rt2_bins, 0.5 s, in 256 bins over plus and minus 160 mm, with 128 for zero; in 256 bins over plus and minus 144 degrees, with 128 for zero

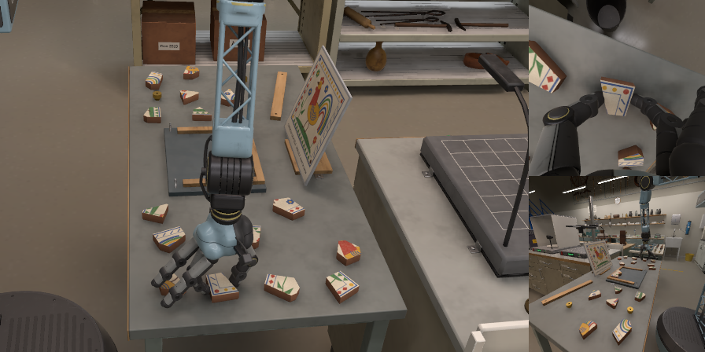R 535 -301 29, -3 -1 -100, -97 -24 3, 41, tips 0 -32 176, 30 126 155, 0 32 179, -30 126 155. Base. Camera 350 -1277 1013, 21 79 -58, 98 -21 7

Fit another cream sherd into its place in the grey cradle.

0 137 161 171 128 128 135 210 128 128 128 128 128 128 128 128 128 128 128 128 128 128 128
